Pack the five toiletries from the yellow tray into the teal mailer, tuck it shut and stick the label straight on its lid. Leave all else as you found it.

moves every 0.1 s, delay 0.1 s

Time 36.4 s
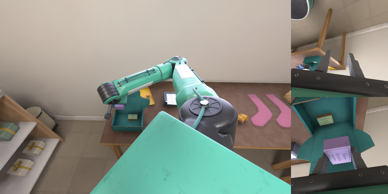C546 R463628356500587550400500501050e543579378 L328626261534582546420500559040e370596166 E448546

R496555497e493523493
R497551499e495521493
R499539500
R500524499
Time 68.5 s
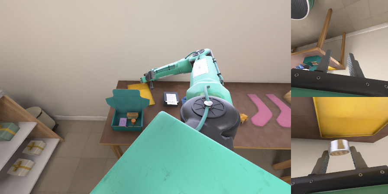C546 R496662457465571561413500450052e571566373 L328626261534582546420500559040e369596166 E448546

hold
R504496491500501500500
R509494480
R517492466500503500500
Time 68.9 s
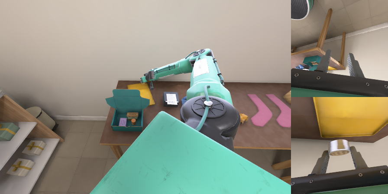C546 R497662456465571561413500451052e573566373 L328626261534582546420500559040e370596166 E448546

R522490455500504500500
R525488449501504500500
R526488446501504500500
R527488445500505500500
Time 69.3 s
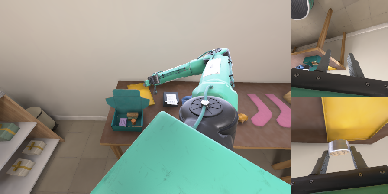C546 R504658441468571563411500455052e588562366 L328626261534582546420500559040e369596166 E448546

R526488445499505500500
R526488445500505500500
R527488444500506500500e526487478 Le500500503
R526488443500506500500
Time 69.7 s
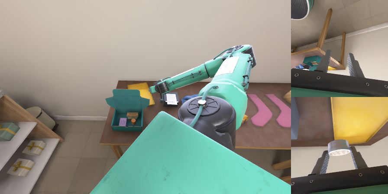C546 R517653414473571566407500462052e601555356 L328626262534582546420500559040e369596166 E448546

R524488443500505500500
R523491443500505500500
R518493444500505500500
R503499450499505500500
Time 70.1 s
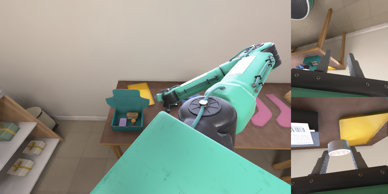C546 R528648390479570568404500470052e611549347 L328627262534582546420500559040e369597167 E448546

R488506457499505500500
R469513466500504500500
R454515473500504500500
R445512478499505500500
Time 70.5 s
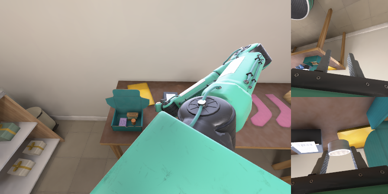C546 R523650371483570569403499477052e603555355 L328627262534582546420500559040e369597167 E448546

R444508480500506500500e421539541
R443504481500507500500e417534533
R443501484500507500500e420528523
R442501485500507500500
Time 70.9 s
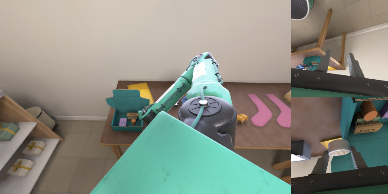C546 R498654362490571570401499486052e570572373 L328627262534582546420500559040e370596166 E448546

R443502487500507500500
R445505488500507500500
R450507490500505500500e441518495
R462506492500503500500e457511495
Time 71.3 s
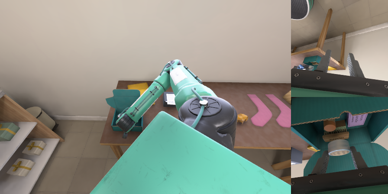C546 R473656357498571571400500497052e539583376 L328627261534582546420500559040e370596166 E448546

R476504495e474507496
R490502498499501501500
R498500500
R501499500
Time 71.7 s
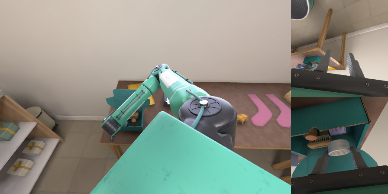C546 R461658354501571571400500501052e526587375 L328627261534582546420500559040e370596166 E448546

hold
hold
hold
hold
R502500501
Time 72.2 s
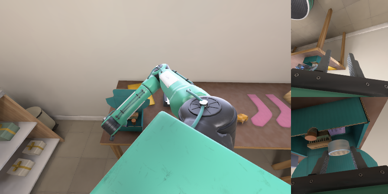C546 R461658354500571570400500501052e526587375 L328627261534582546420500559040e370596166 E448546

hold
hold
hold
R500507500
R500517500
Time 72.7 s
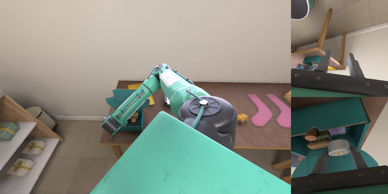C546 R461658355500571570400499501052e526587375 L328626261534582546420500559040e370596166 E448546

R501523500
R501524500501501500500e493510495
R501518500
R501510499500500500500
